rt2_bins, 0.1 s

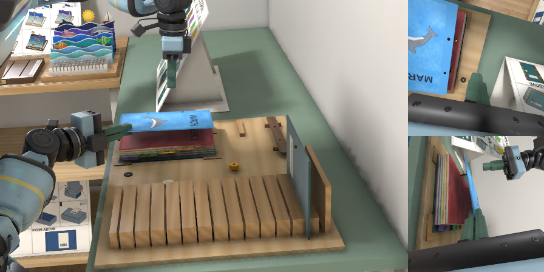R 329 187 81, 78 61 -8, 3 9 100, 1. L 435 379 119, -9 0 -100, 0 100 0, 0. Base. Camera 446 -1199 628, 4 92 -38, 100 -6 -5

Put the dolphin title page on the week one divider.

0 128 130 126 128 128 128 255 128 128 128 128 128 128 254 128 128 128
